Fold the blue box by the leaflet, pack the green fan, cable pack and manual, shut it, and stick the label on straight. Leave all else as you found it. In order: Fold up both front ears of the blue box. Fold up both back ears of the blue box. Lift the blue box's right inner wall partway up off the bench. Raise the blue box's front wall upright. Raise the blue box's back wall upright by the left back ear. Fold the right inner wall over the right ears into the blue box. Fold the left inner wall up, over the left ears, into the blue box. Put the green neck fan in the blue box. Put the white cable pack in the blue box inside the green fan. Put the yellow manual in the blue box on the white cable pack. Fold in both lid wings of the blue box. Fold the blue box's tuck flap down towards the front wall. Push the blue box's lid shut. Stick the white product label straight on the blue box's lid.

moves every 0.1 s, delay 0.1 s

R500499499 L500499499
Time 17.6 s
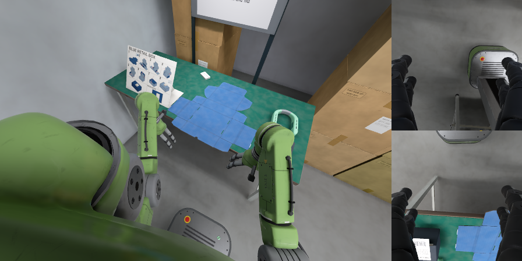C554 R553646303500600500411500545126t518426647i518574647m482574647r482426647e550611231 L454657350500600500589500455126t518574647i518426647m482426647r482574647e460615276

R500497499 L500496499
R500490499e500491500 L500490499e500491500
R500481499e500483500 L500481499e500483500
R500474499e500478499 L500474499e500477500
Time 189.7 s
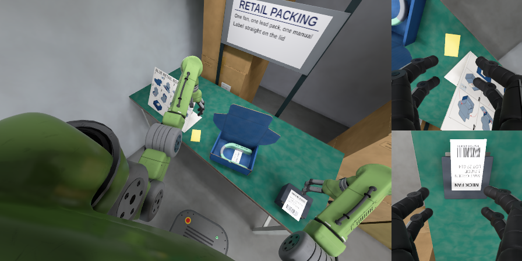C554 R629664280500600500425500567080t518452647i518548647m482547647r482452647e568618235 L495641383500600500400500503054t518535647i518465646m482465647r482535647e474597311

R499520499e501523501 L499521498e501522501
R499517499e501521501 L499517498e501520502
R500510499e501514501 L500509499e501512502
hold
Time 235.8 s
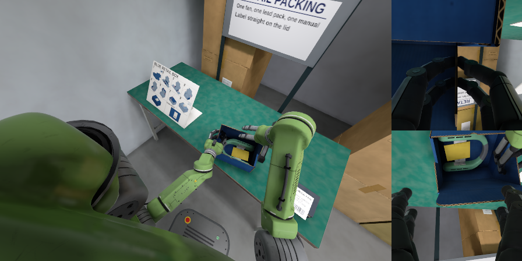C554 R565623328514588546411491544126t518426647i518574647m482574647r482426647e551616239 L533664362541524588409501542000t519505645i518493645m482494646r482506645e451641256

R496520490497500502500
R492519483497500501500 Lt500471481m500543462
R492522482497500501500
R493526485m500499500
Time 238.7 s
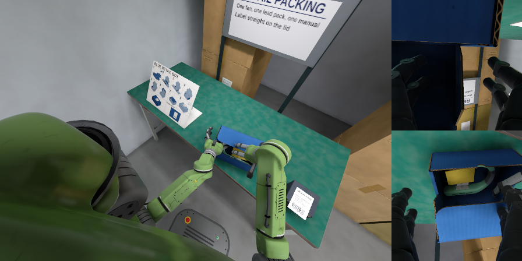C554 R563650322512589543411491544126t518426647i518574647m482574647r482426647e550627226 L533664362541524588409501542096t519556647i518444648m482445647r482555647e451641256

Lt500513500i500485499m500484499r500516499
Lt500508500i500490499
Lt500507500r500505500
Lt500503499
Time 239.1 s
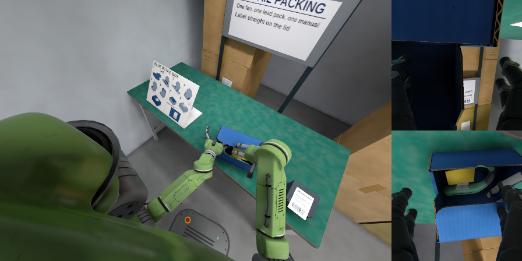C554 R563650322513589543411491544126t518426647i518574647m482574647r482426647e550627226 L533664362541524588409501542126t519572647i518426646m482427646r482574646e451641256

hold
hold
hold
hold
L498499496
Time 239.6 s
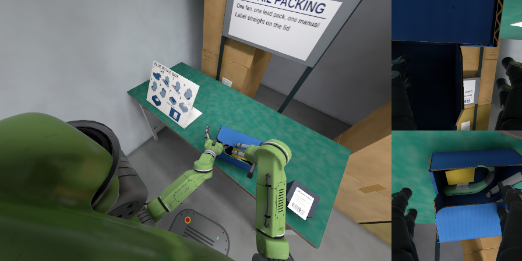C554 R563650322513589543411491544126t518426647i518574647m482574647r482426647e550627226 L533664362541524588409501542126t519574646i518426646m482426646r482574646e451641256

L494498491
L485497480500499500500
Rm500495502 L476496471500498501500
L467495466499496502500
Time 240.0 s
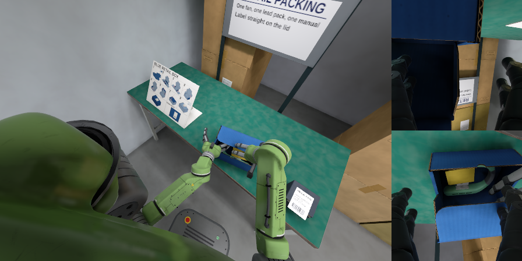C554 R563650322512589543411491544126t518426647i518574647m482574647r482426647e549627226 L529664356540524588409501541126t519574646i518426646m482426646r482574646e447640253

L461494472496495503500
L461494499490494505500
L466494529484494506500
R501501500m500495502 L474492546480495507500
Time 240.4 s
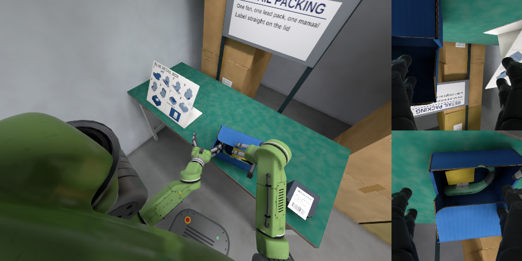C554 R563650323513589543411491544126t518426647i518574647m482573647r482426647e550627227 L514662351532535588406500534126t519574646i518426646m482426646r482574646e437634245

L481491549478497508500
L493490546475500509500
Rm500496502 L505489544472504509500m500506503
L513487542470506509500m500507503
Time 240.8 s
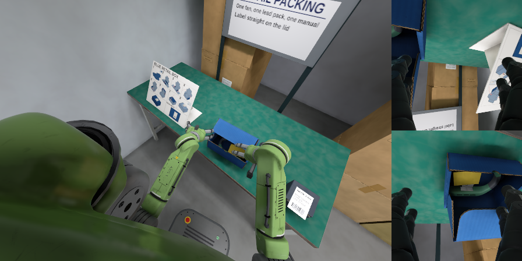C554 R562650323513589543411491544126t518426647i518574647m482573647r482426647e549627226 L507660368525561576405499532126t519574646i518426646m482421644r482574646e454633254

Rm500501500 L515488541470506510500m500508504
Rm500504498 L516488539471506510500m500507503
L516488535473506509500m500501500
L519488528475506508500m500498499
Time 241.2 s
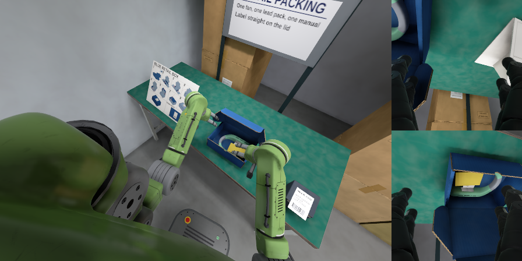C554 R563650322513589543411492545126t518426647i518574647m482571648r482426647e549627226 L513657384520588543408501540126t519574646i518426646m482428648r482574646e471623289

L530492513479505506500
L542495497485503504500m500497499
Re500499501 L549500481492501501500e526487511
L550503471496501499500e521499494
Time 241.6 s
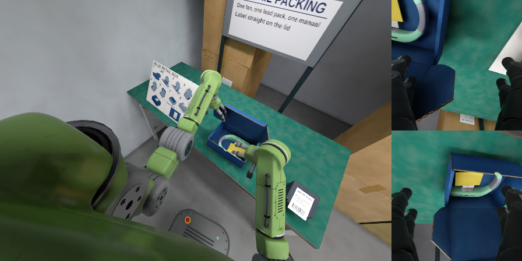C554 R562650322513589543411492545126t518426647i518574647m482574647r482426647e549627225 L527654389513598512411507545126t519574646i518426646m482426647r482574646e483606312

L544504470499500498500e516503489
L534505473499500498500m500501500e512504488
L518507479
L505507485
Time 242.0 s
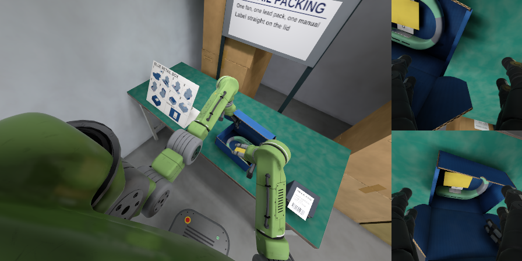C554 R562650322513589543411492545126t518426647i518574647m482574647r482426647e549627225 L543656378516598509411510545126t519574646i518426646m482426646r482574646e490606310

L499505492
Lm500499500
hold
hold
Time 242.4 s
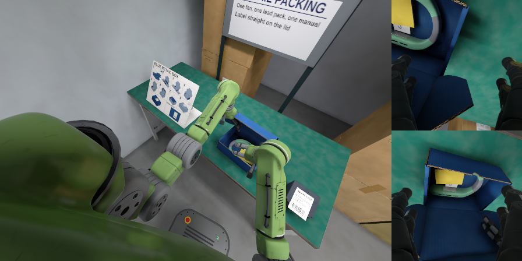C554 R563650322513589543411492545126t518426647i518574647m482574647r482426647e549627225 L544657375517598508412511545126t519574646i518426646m482426646r482574646e490608307

R500502499500506500500 L506497503501506500500
R500503499501512500500 L510496508501512500500
R501504499501516500500 L513495511501515501500
R501505499500516499500 L513495512501515501500
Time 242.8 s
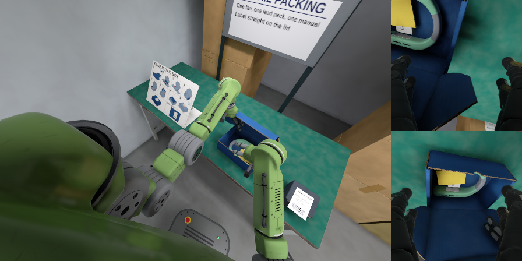C554 R563651322516589542415491552126t518426647i518574647m482574647r482426647e549627226 L546657377518598507416511553126t519574646i518426646m482426646r482574646e491607309

R501504499500516499500 L513494511501515500500
R500504499501515499500 L511495509501514500500
R500509499502510499500 L505498504501509500500
R500515499502504499500 L499501498
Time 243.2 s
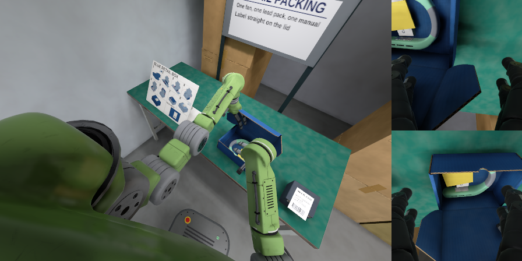C554 R563653322527589537430492571126t518426647i518574647m482574647r482426647e548626226 L551655382518598503430511571126t519574646i518426646m482426647r482574646e496602315

R502517500502501498500 L496503495
R502515502502500498500 L496503496500500500500
R503513503 L496503497
R503512503502500498500 L497504497
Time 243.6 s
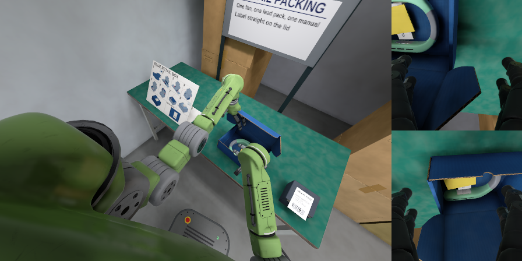C554 R564659323530587539431491572126t518426647i518574647m482574647r482426647e549628225 L550656381518598504431510572126t519574646i518426646m482426647r482574646e495603315

R503510502502500498500 L497504497
R502509501502500498500 L497503496
R501508500502500498500 L496503496
R499508499 L497503496
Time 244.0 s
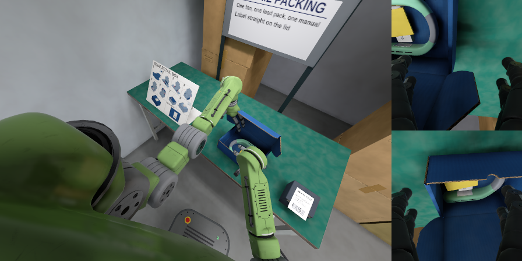C554 R565664324532585541431492572126t518426647i518574647m482574647r482426647e548630224 L549658380518598503431510572126t519574646i518426646m482426647r482574646e494604314

R499505499501500499500 L498503497
hold
R500500499
L499499499
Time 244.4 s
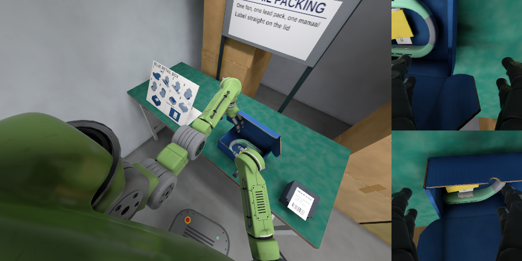C554 R566666324533585542431492572126t518426647i518574647m482574647r482426647e549631223 L549659379518598503431510572126t519574646i518426646m482426647r482574646e494605313

Rt500503500i500497500m500497500r500503500 L498499499501501500500t500496500i500503500m500503500r500497500
R503498497501498499500t500509500i500492500m500492500r500509500 L496498499502503498500t500490500i500509500m500509500r500491500
R506496494501496498500t500512500i500489500m500488500r500512500 L494498500504505496500t500487500i500512500m500512500r500488500
R508496492501494497500t500511500i500490500m500489500r500511500 L492498500505507495500t500489501i500512500m500511500r500489500
R509495492501494496500t500508499i500490499m500489499r500511499 L492498500505508495500t500492501i500511500m500511500r500489500
